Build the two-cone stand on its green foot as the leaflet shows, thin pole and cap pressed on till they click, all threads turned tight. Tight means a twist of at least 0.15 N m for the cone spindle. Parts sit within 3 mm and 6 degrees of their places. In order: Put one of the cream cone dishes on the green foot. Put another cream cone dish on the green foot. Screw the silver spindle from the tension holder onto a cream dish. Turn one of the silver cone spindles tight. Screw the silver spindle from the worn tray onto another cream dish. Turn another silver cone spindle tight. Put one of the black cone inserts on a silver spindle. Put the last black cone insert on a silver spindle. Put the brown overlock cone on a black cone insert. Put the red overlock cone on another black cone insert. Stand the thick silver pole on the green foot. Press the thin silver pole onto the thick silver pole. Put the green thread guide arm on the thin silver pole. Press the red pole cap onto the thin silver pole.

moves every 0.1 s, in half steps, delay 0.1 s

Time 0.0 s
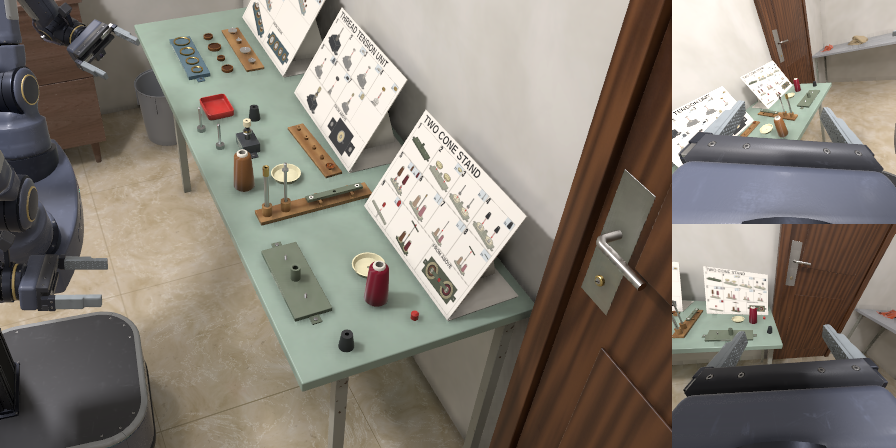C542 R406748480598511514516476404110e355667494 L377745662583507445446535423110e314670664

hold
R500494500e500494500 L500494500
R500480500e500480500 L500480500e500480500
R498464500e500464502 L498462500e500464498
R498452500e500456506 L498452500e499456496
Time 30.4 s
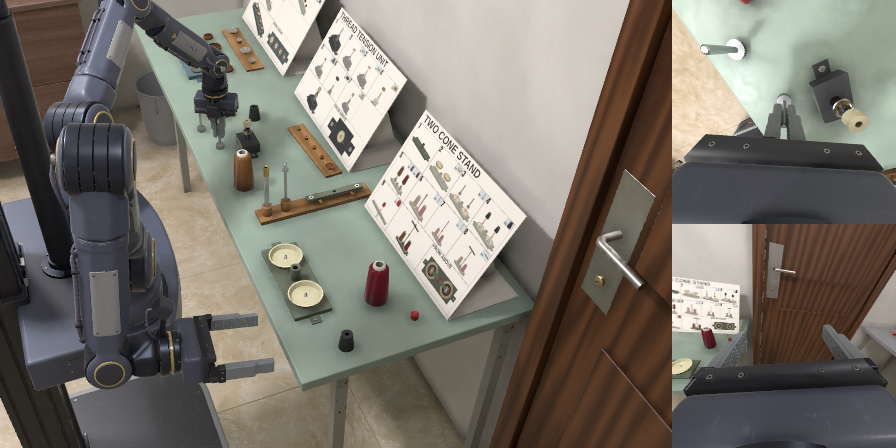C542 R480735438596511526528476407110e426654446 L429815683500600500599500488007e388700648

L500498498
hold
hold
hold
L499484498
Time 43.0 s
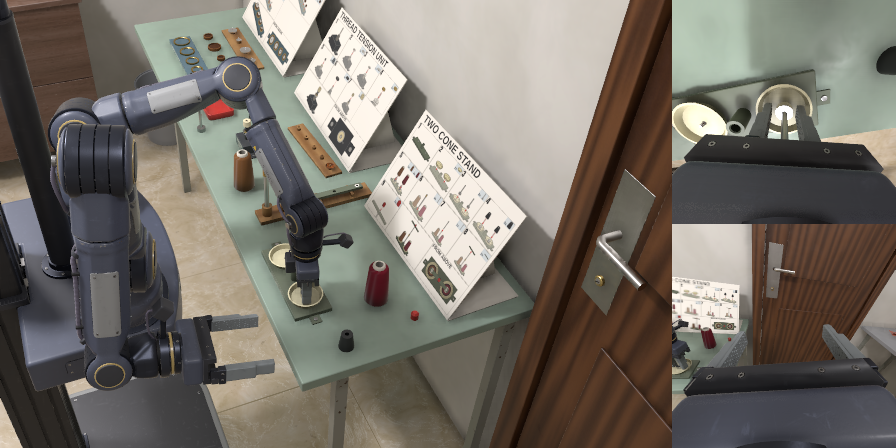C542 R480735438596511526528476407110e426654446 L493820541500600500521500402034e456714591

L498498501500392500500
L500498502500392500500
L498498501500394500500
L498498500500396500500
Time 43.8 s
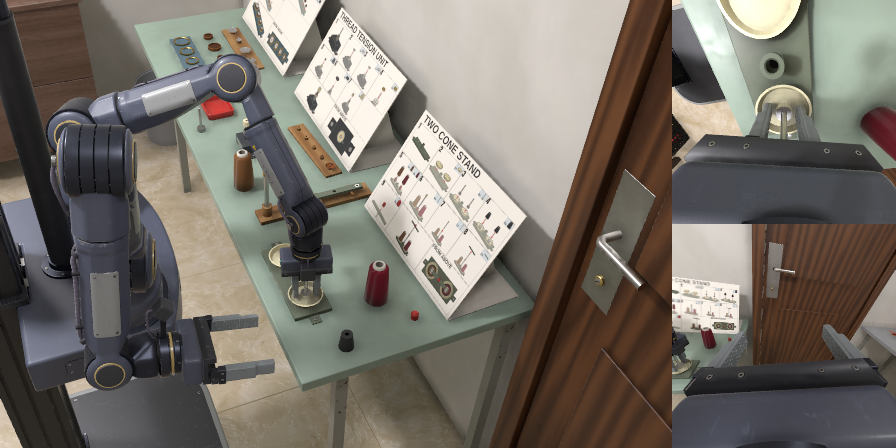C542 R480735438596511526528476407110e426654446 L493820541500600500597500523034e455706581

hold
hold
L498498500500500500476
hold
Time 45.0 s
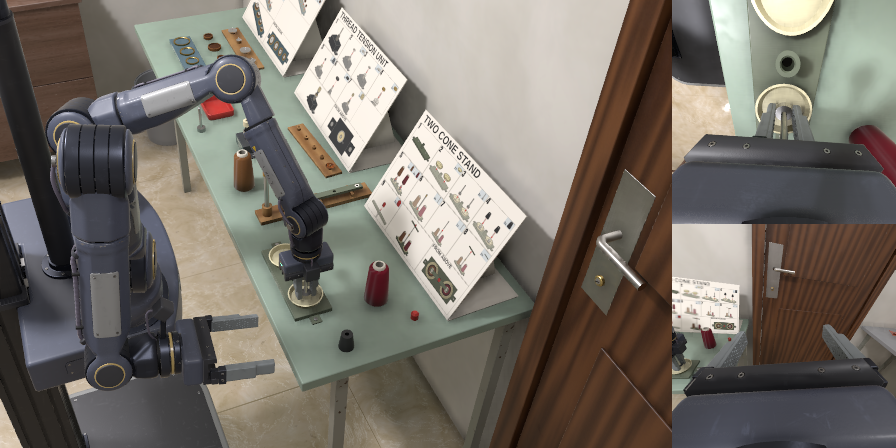C542 R480735438596511526528476407110e426654446 L493820540500600500596500529023e455705580

L498498501500608500500
L498498501500608500500
L498498501500606500500
L498498501500606500500
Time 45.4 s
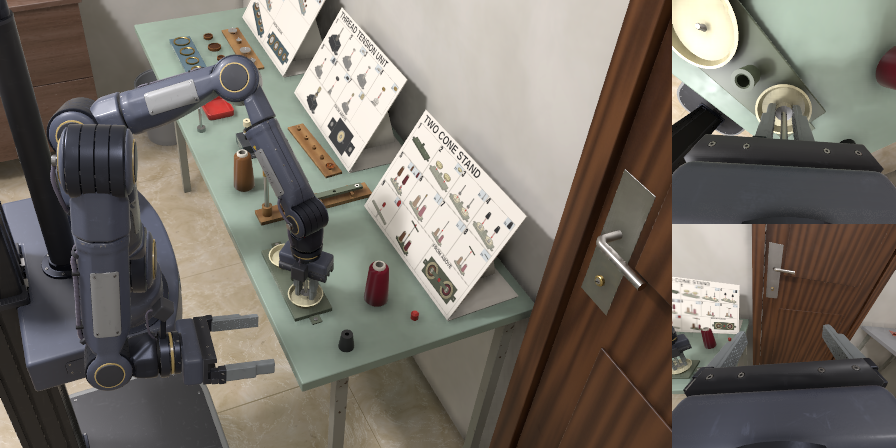C542 R480735438596511526528476407110e426654446 L493820540500600500588500452023e456710586

L498498501500608500500
L498498501500606500500
L498498501500606500500
L498500501500608500500
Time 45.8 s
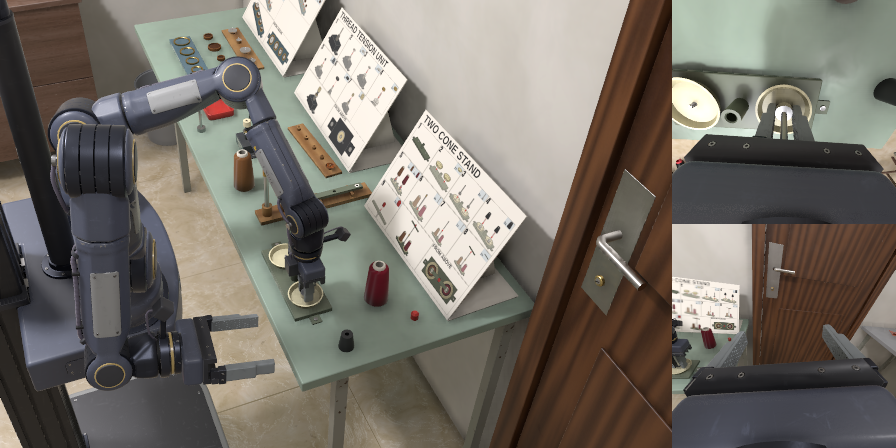C542 R480735438596511526528476407110e426654446 L493820540500600500528500404023e456714590

L498500501500608500500
L497500503500606500500
L497500503500606500500
L497500503500606500500
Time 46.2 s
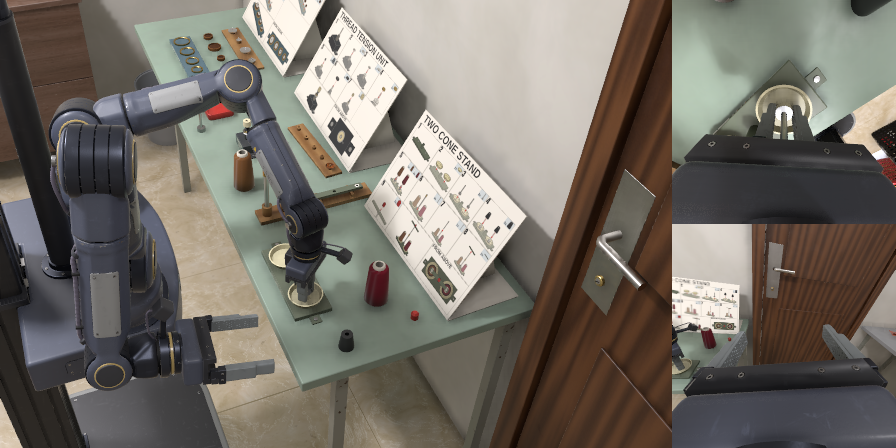C542 R480735438596511526528476407110e426654446 L493821540500600500449500414023e456718593

L497500503500606500500
L497500503500608500500
L497500503500608500500
L497500503500606500500
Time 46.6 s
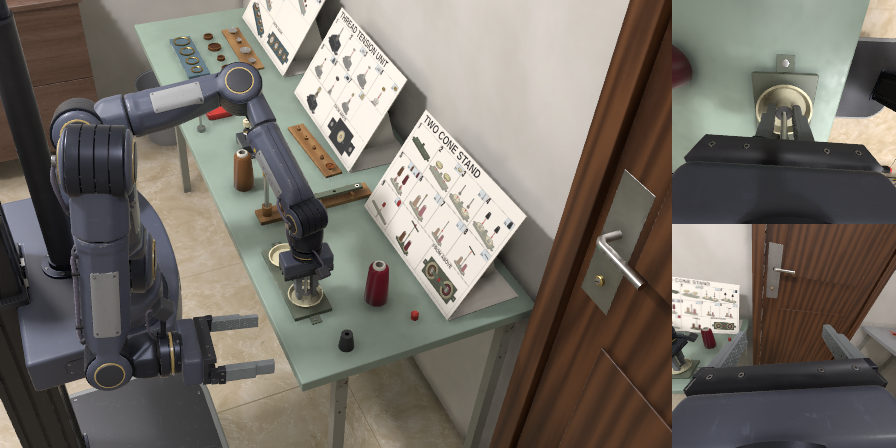C542 R480735438596511526528476407110e426654446 L493821540500600500403500476023e455721596

L497500503500606500500
L497500503500608500500
L497500503500606500500
L497500503500606500500
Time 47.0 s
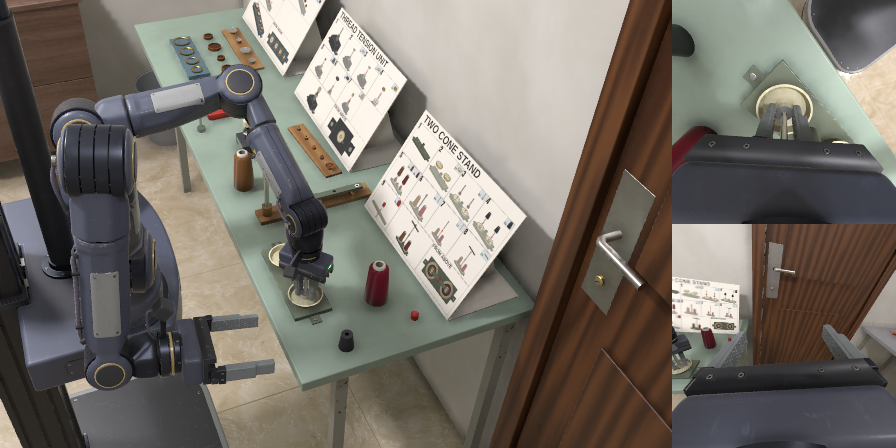C542 R480735438596511526528476407110e426654446 L493821540500600500414500552023e455724598

L497500503500608500500
L497500503500606500500
L497500503500608500500
L497500503500606500500
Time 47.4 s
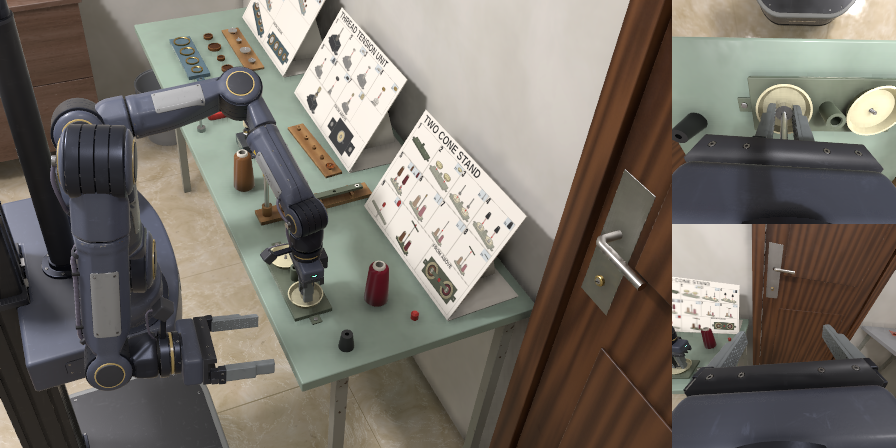C542 R480735438596511526528476407110e426654446 L493821540500600500477500597023e455726599

L498500501500608500500
L498500501500608500500
L498500501500602500500
L498500501500562500500
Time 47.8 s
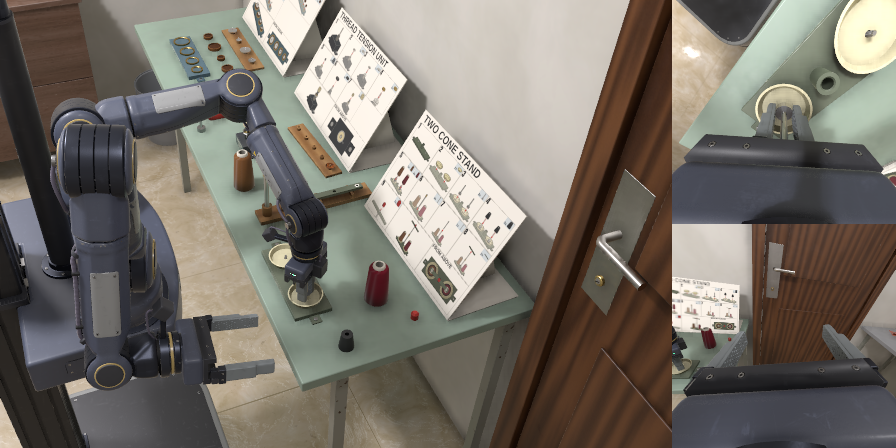C542 R480735438596511526528476407110e426654446 L493821540500600500553500585023e455728600

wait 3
L498500501500500500510
L498500501500500500509
hold
hold
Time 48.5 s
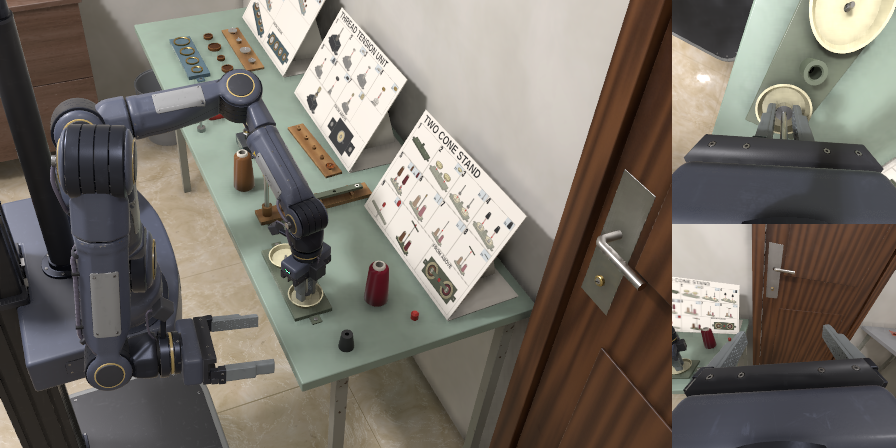C542 R480735438596511526528476407110e426654446 L493821540500600500568500573023e455728600

hold
hold
L498498500500476500500
L498498500500434500500e500502500
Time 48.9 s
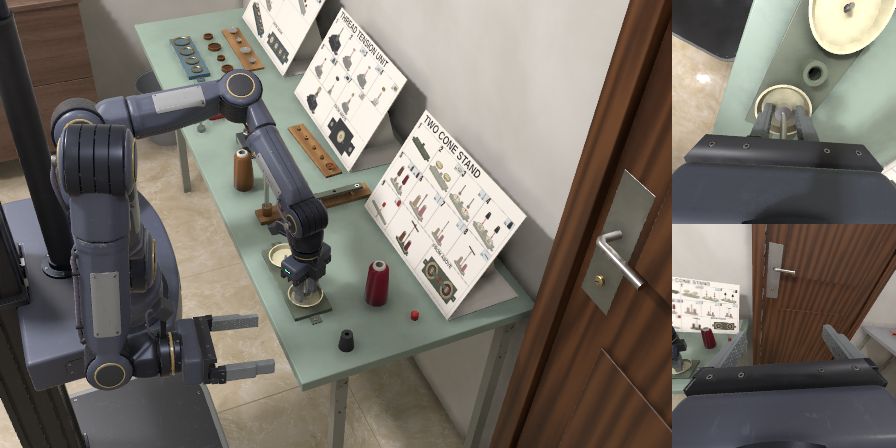C542 R480735438596511526528476407110e426654446 L493821541500600500567500575032e455728600

L498498501500404500500
L498498501500394500500
L498498500500392498500
L498498501500394498500
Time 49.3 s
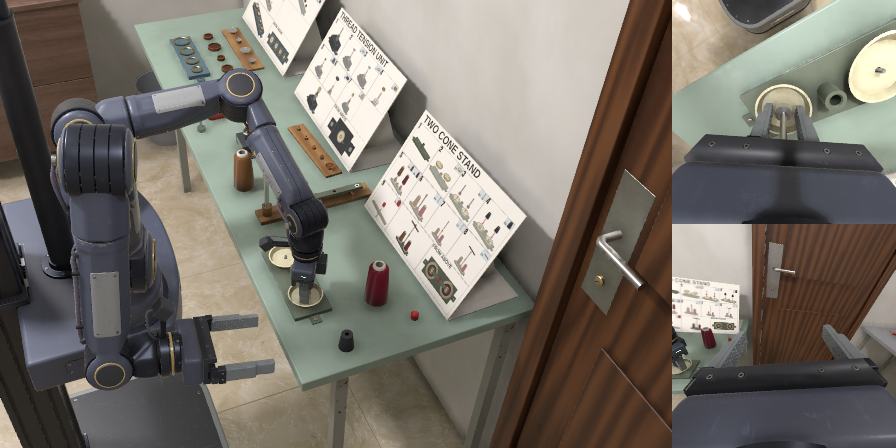C542 R480735438596511526528476407110e426654446 L493821541500600500503500600032e455728599

L498498501498394500500
L500498502498394500500
L500498502500392500500
L498498500500394500500
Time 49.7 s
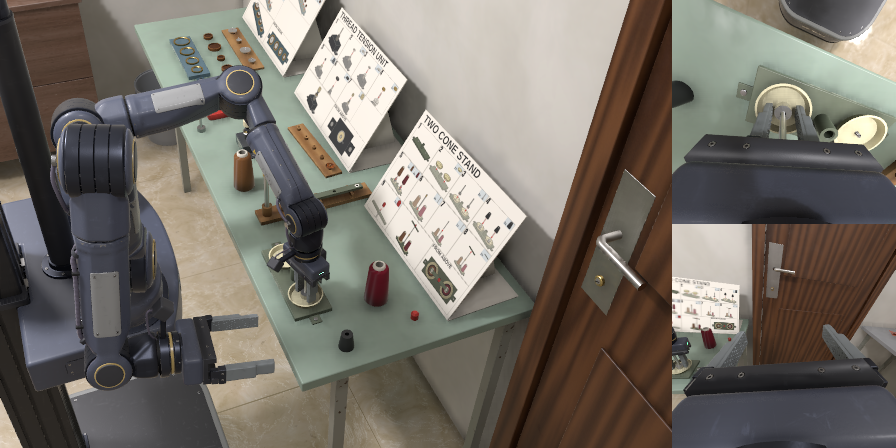C542 R480735438596511526528476407110e426654446 L493821541500600500431500573032e455725599

L498498500500392500500
L498498501500394500500
L498498501500392500500e501494496
L498500501500394500500
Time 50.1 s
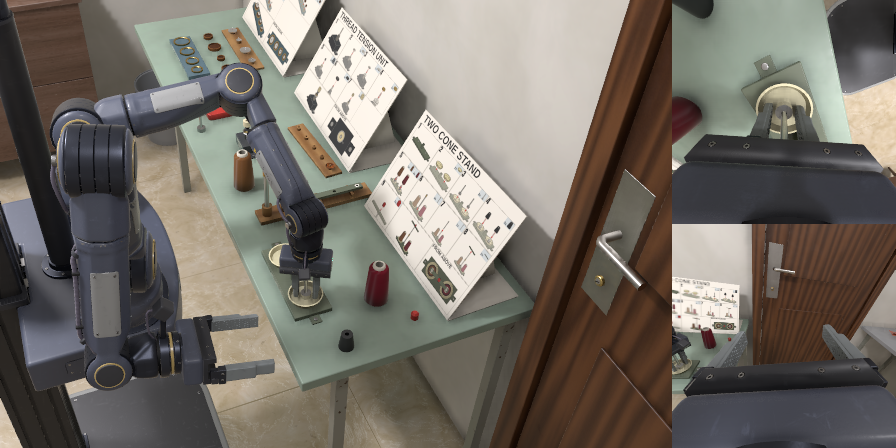C542 R480735438596511526528476407110e426654446 L493821541500600500400500501032e455722597

L498500500500394500500
L498498500500396500500
L498498501500394500500
L498498501500394500500
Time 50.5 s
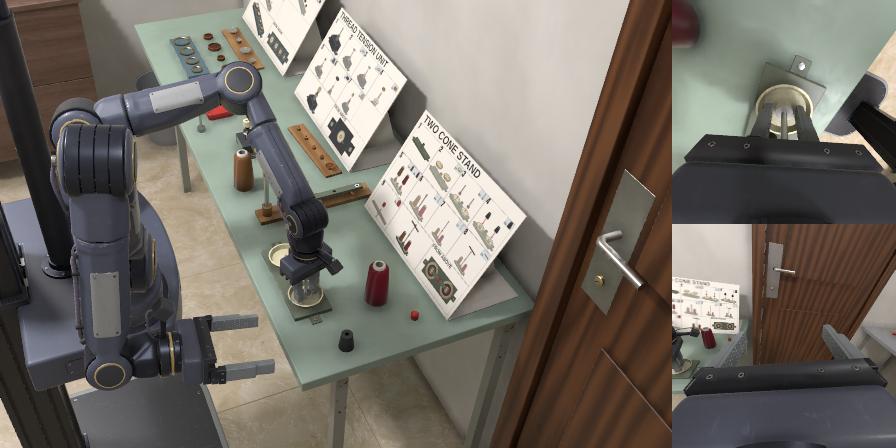C542 R480735438596511526528476407110e426654446 L493821541499600500429500429032e456720595

L498498500500394500500
L498498500500394498500
L498498501500394498500
L498498501500394500500
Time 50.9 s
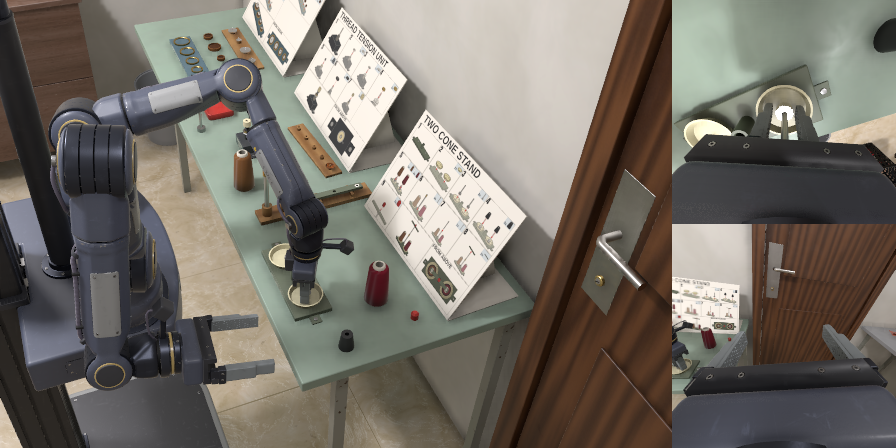C542 R480735438596511526528476407110e426654446 L493821541500600500500500400032e456717592

L500498502500392500500
L498498501500394500500
L498498500500394500500
L498498501500392500500
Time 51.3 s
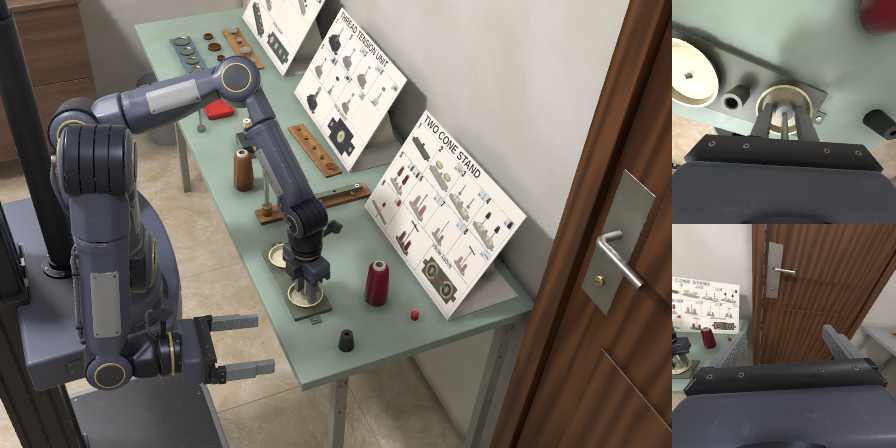C542 R480735438596511526528476407110e426654446 L493821541500600500572500431032e456713589

L498498501500394500500
L498500501500394500500
L498500500500392500500
L498498500500394500500
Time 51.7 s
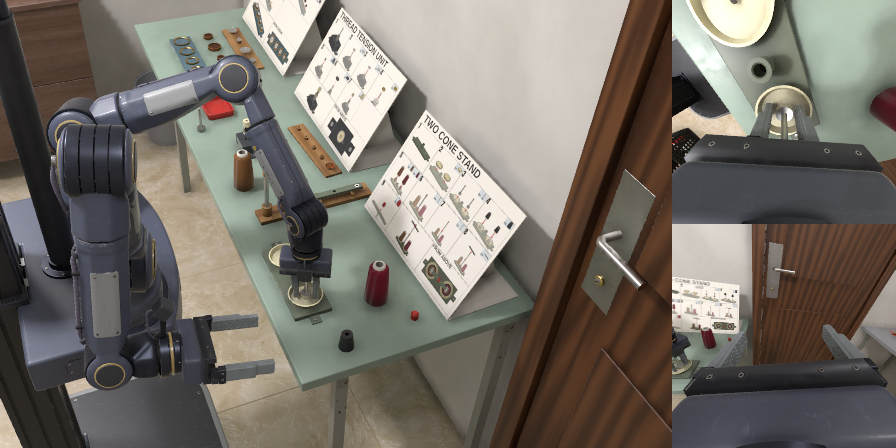C542 R480735438596511526528476407110e426654446 L493821541500600500600500503032e456709584

L498496501500418500500
L498498501500460500500
hold
hold
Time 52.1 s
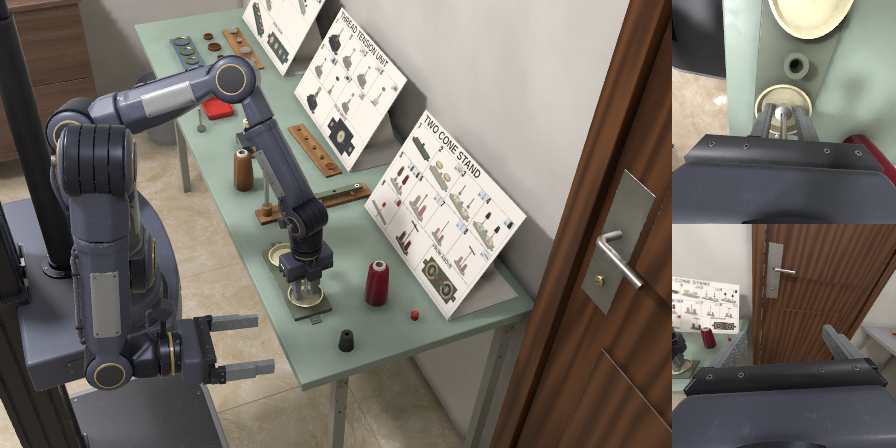C542 R480735438596511526528476407110e426654446 L493821541500600500587500549032e455706580

L498498500500502500478
hold
hold
hold
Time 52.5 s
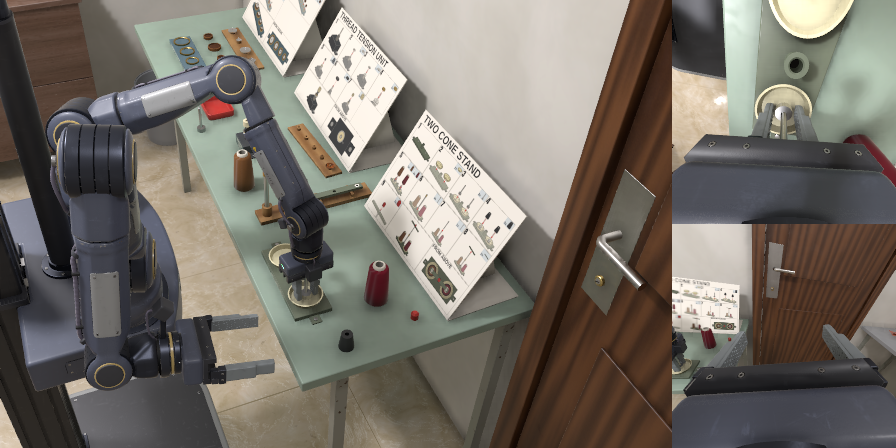C542 R480735438596511526528476407110e426654446 L493821541500600500587500549024e455706580

hold
hold
L498498501500524500500
L498500501498566500500
L498500501498596500500
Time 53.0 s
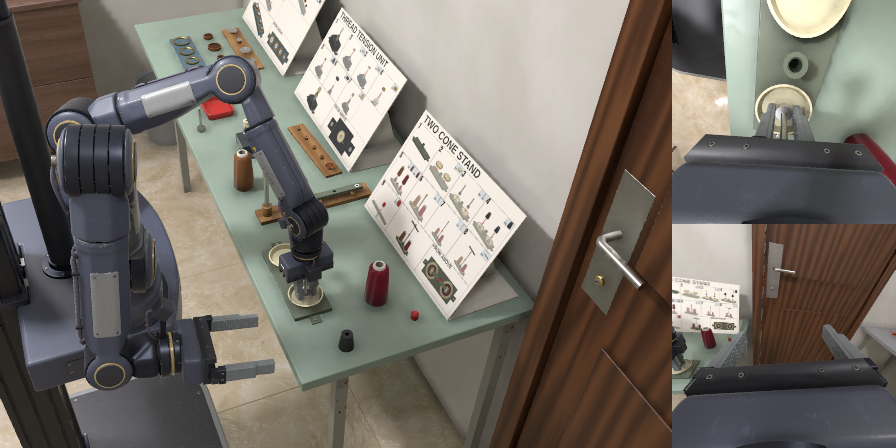C542 R480735438596511526528476407110e426654446 L493821541500600500590500543023e455706580

L498500501500604500500
L498500501500606500500
L498500501500604500500
L498500501500606500500
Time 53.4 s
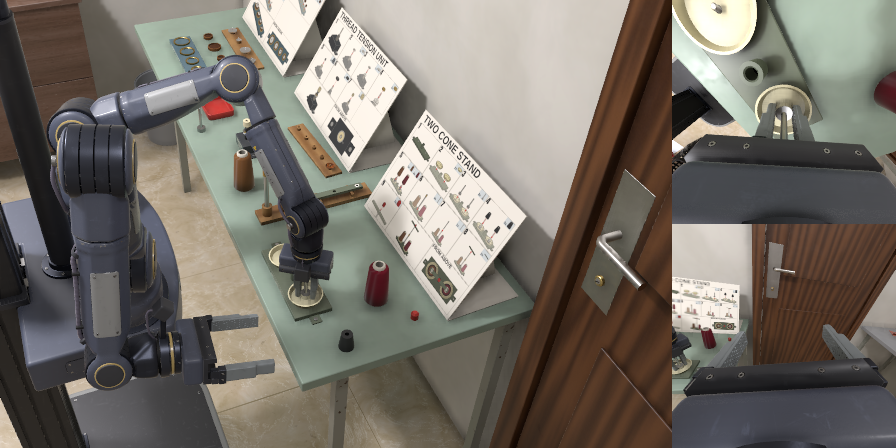C542 R480735438596511526528476407110e426654446 L493821541500600500595500470023e456710586

L498500501500608500500
L498500501500608500500
L498500501498606500500
L496500501498604500500
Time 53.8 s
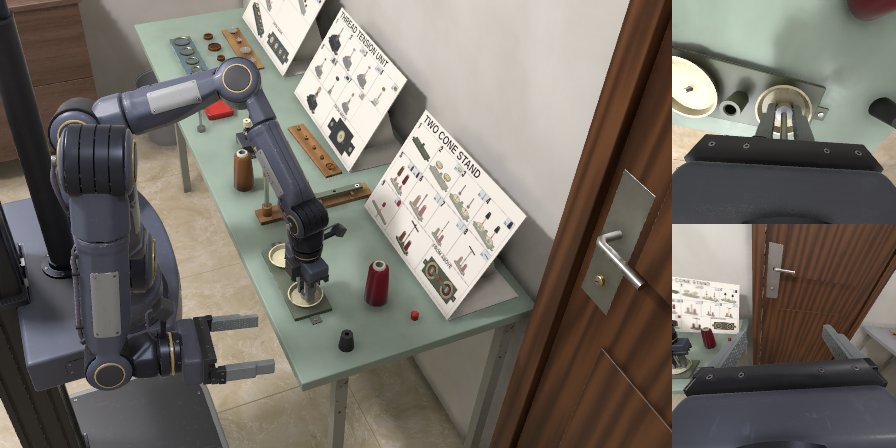C542 R480735438596511526528476407110e426654446 L493821540500600500544500410023e456715590

L496500501500606500500
L495500503500608500500
L495500503500606500500
L497500503500608500500
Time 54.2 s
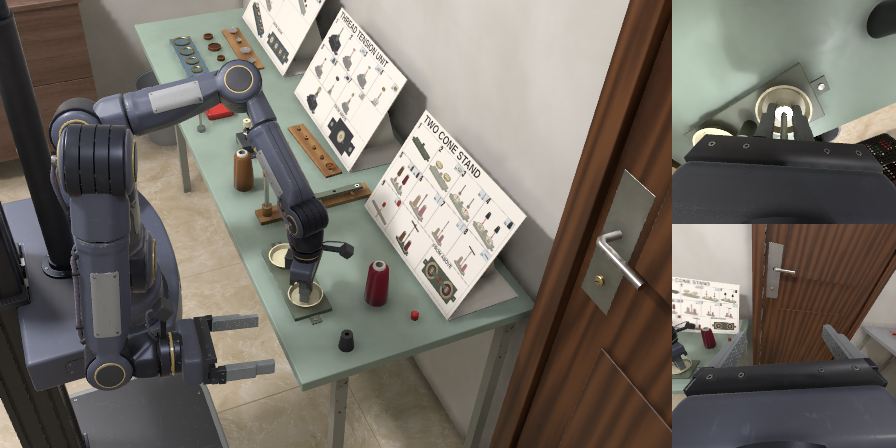C542 R480735438596511526528476407110e426654446 L493821540500600500469500405023e456718594

L497500503500608500500
L497500503500606500500
L497500503500606500500
L497500503500608500500
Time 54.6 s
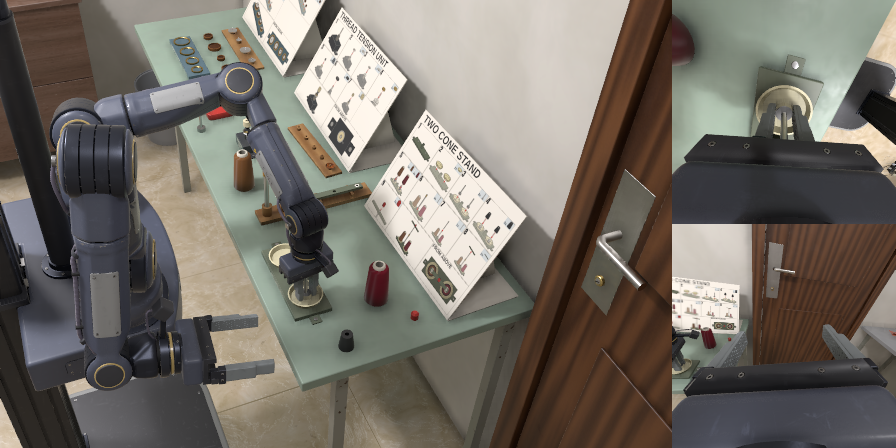C542 R480735438596511526528476407110e426654446 L493821540500600500410500456023e455722596

L497500503500604500500
L497500503500606500500
L497500503500606500500
L497500503500610500500
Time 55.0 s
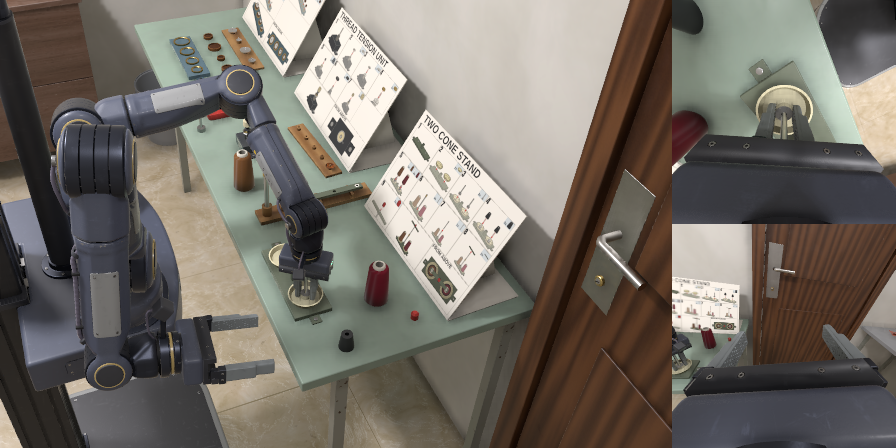C542 R480735438596511526528476407110e426654446 L493821540500600500406500533023e455724598

L497500503500608500500
L497500503500604500500
L499500504500606500500
L499500504500608500500
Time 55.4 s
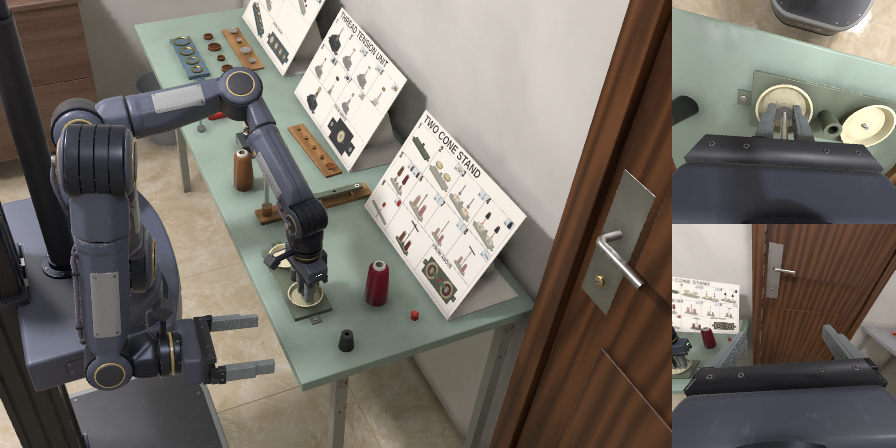C542 R480735438596511526528476407110e426654446 L493821540500600500458500591023e455726599

L499500504500608500500
L500500502500606500500
L500500502498608500500
L498500501498584500500
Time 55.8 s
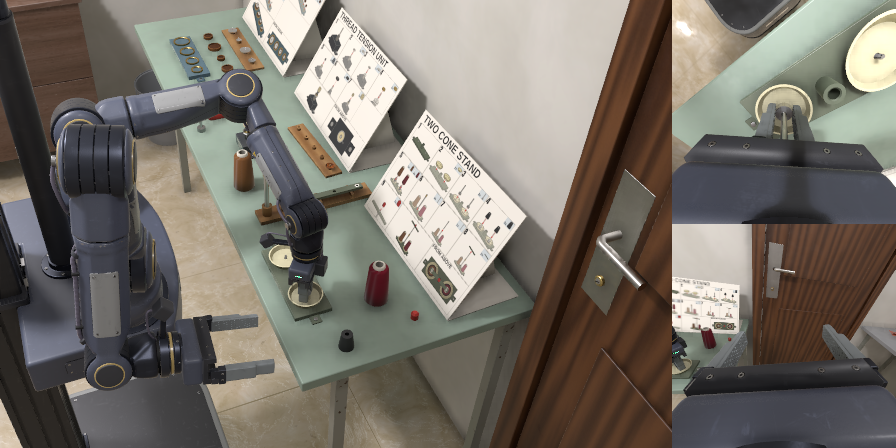C542 R480735438596511526528476407110e426654446 L493821540500600500536500593023e455728599

L498500501500542500500
hold
hold
L498500501500500500510
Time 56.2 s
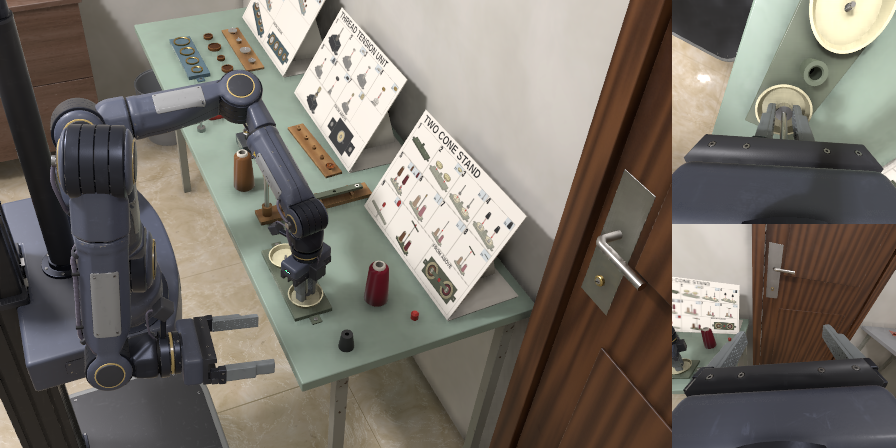C542 R480735438596511526528476407110e426654446 L493821541500600500568500573023e455729600

L498500501500500500509
hold
hold
L498498500500492498500
L498498500500458498500
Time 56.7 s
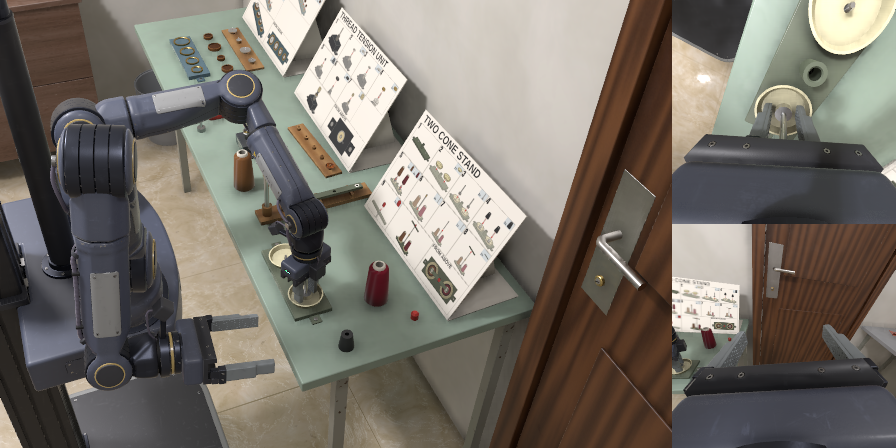C542 R480735438596511526528476407110e426654446 L493821541499600500568500573033e455729600

L498498500500420500500
L500498502500400500500e500500500
L500498502500398500500
L498500501500396500500
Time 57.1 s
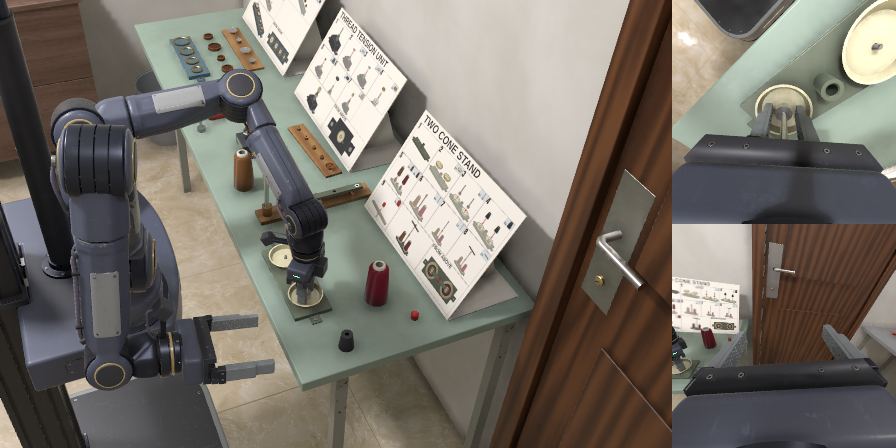C542 R480735438596511526528476407110e426654446 L493821541500600500526500597032e455728600

L498498500500398500500
L498498501500398500500
L498498501498398500500
L498498501498398500500
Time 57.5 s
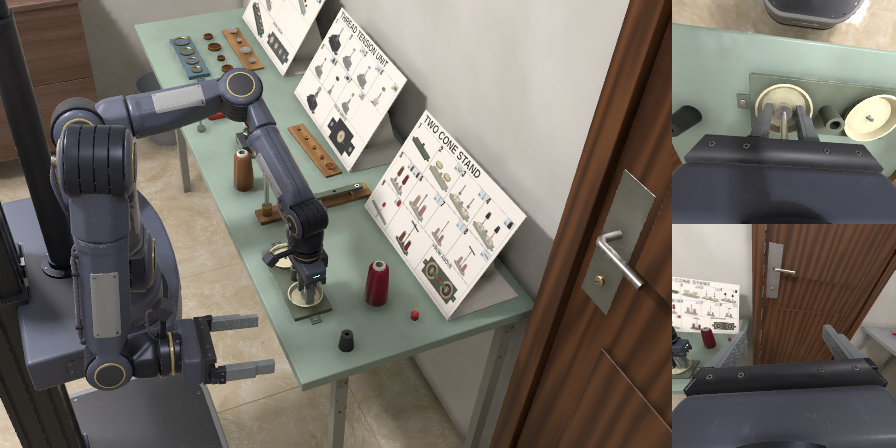C542 R480735438596511526528476407110e426654445 L493821541500600500451499587032e455726599

L498498501500398500500
L498498500500398500500
L498498500500396500500
L498498501500396500500
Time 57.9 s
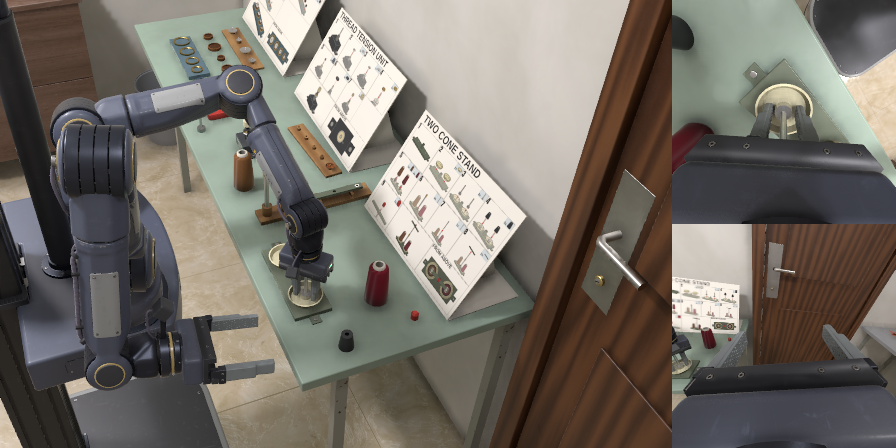C542 R480735438596511526528476407110e426654445 L493821541500600500405500530032e455724598

L498498501500400500500
L498500500500400500500
L498500500500404500500
L498498501500438500500
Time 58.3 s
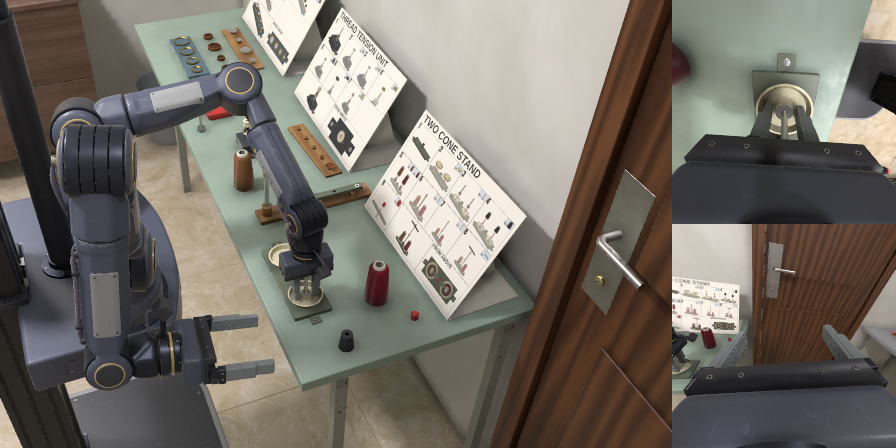C542 R480735438596511526528476407110e426654446 L493821541500600500410500456032e456721596

L498498501500478500500
hold
L498498501500500500478
hold
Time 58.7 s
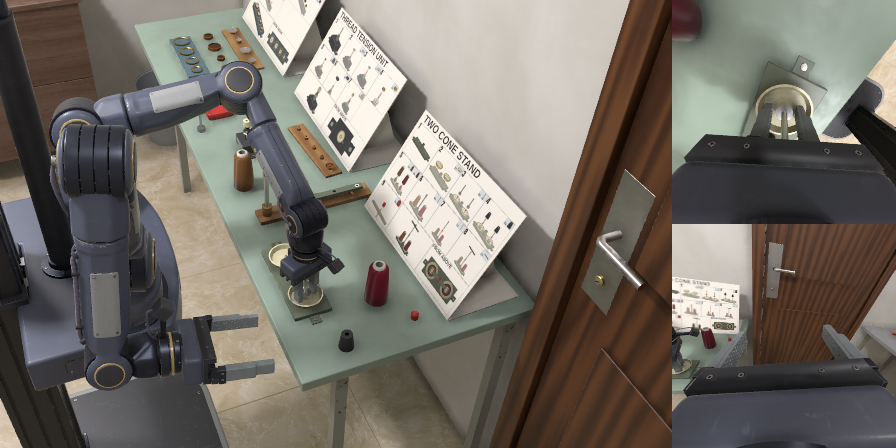C542 R480735438596511526528476407110e426654446 L493821541499600500426499433032e456720595

hold
hold
hold
hold
L500498500500508498500
